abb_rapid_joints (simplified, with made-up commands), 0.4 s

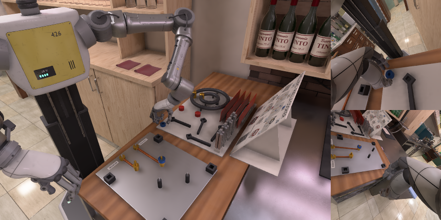R joints 47 65 -50 130 64 -61 22, 564 -175 221, 0 -1 -100, 64 77 0, 38, tips 14 24 134, 25 78 135, 6 78 135, -11 78 131. L joints 52 80 -86 123 110 -61 -103, 353 341 38, 0 0 -100, 79 61 0, 37, tips 14 -24 134, 26 -77 136, 7 -78 135, -11 -43 71. Torso joints 863. Base. Camera 990 -165 676, -63 52 -58, 66 75 -5
T_ROB_R: MoveAbsJ [46.7,64.7,-49.6,129.6,63.7,-60.7,22.4], v10, fine, tool0;
T_ROB_R: g_MoveTo 38.3;
T_ROB_R: Set_thumb [14.1,23.6,134.0];
T_ROB_R: Set_index [24.7,78.0,135.4];
T_ROB_R: Set_middle [6.3,78.1,135.1];
T_ROB_R: Set_ring [-11.2,78.2,131.3];
T_ROB_L: MoveAbsJ [52.2,79.5,-85.8,123.2,109.6,-61.3,-102.7], v10, fine, tool0;
T_ROB_L: g_MoveTo 36.9;
T_ROB_L: Set_thumb [14.2,-24.2,134.2];
T_ROB_L: Set_index [25.8,-77.2,135.7];
T_ROB_L: Set_middle [7.2,-77.5,135.4];
T_ROB_L: Set_ring [-10.6,-43.5,70.9];
Set_torso [862.6];
Set_base [0.0,0.0,0.0];

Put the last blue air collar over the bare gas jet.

T_ROB_R: Set_thumb [13.9,23.3,134.0];
T_ROB_R: Set_index [24.7,78.4,135.6];
T_ROB_R: Set_middle [6.3,78.4,135.1];
T_ROB_L: MoveAbsJ [51.0,78.2,-86.1,121.9,108.5,-60.5,-103.1], v40, fine, tool0;
T_ROB_L: g_MoveTo 36.8;
T_ROB_L: Set_thumb [14.7,-24.2,134.3];
T_ROB_L: Set_index [25.8,-77.0,135.7];
T_ROB_L: Set_middle [7.1,-78.4,135.4];
T_ROB_L: Set_ring [-10.6,-43.7,70.6];
Set_base [0.0,0.1,0.0];
